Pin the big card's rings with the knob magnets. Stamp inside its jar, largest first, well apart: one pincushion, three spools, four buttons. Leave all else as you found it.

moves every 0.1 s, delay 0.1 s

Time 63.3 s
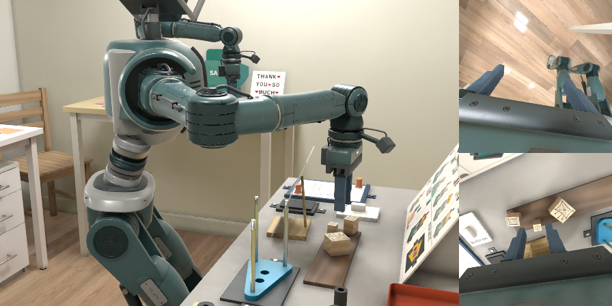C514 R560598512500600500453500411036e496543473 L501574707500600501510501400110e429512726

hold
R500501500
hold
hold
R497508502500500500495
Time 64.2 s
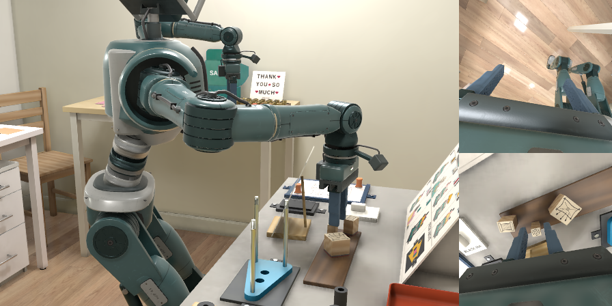C514 R557607513500600500452500412031e495545473 L501574707500600501510501400110e429512726

R497518502
R498510501
hold
hold
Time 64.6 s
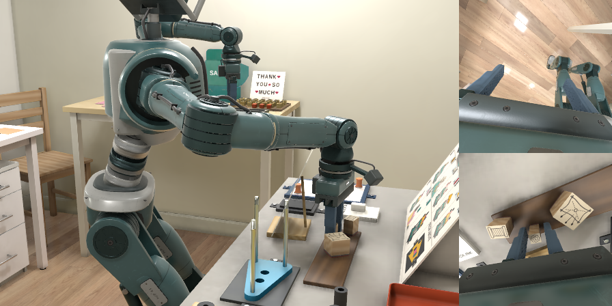C514 R556613514500600500452500412031e495546473 L501574707500600501510501400110e429512726

hold
R500500500500500500469
hold
hold
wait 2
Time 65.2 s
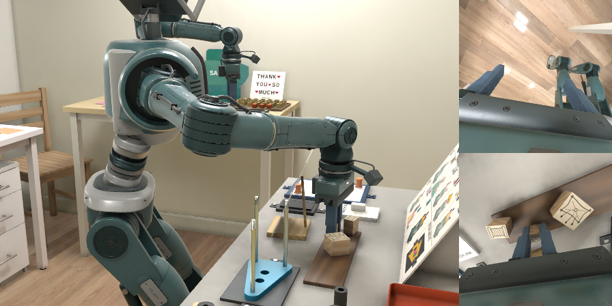C514 R556613514500600500452500412017e495546473 L501574707500600501510501400110e429512726

hold
R501496500
R502490500
R507480499
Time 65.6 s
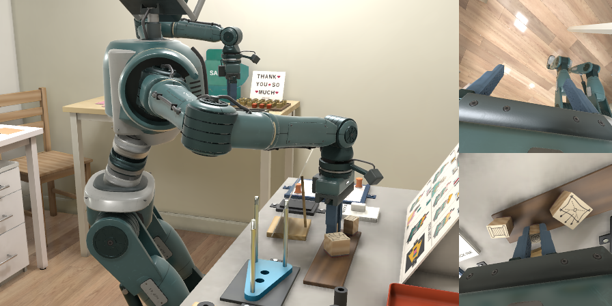C514 R556611514500600500452500412016e495546473 L501574707500600501510501400110e429512726

R513468497
R520463505500498500500
R524468521500496501500
R525480536500494501500e536495519
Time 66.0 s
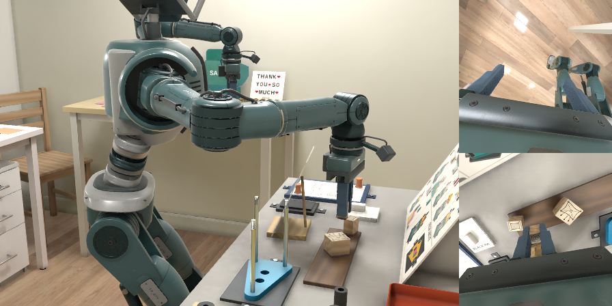C514 R564598517500600500454500411016e501544476 L501574707500600501510501400110e429512726

R524492547500493500500
R521499552500493499500
R517502555500493500500
R510503556500495500500
